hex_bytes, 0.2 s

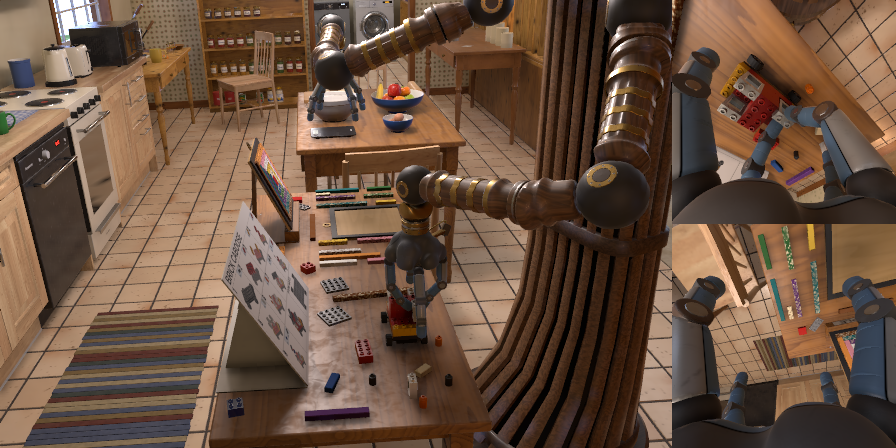R -19 523 2236, 0 100 0, -83 0 -56, 195, tips 0 -110 179, 109 0 179, 0 109 179, -109 0 179. L 148 739 1264, 1 100 0, 100 -1 -1, 10, tips 0 15 177, 116 0 177, 0 -15 179, -116 0 176. Base. Camera 1598, -2 39 92, 100 4 0

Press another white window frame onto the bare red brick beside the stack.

80080080080080080000080080080080080080080080080080080080080D8158037FC7FF7E3FFF800800800800800800800800800800800800800800800
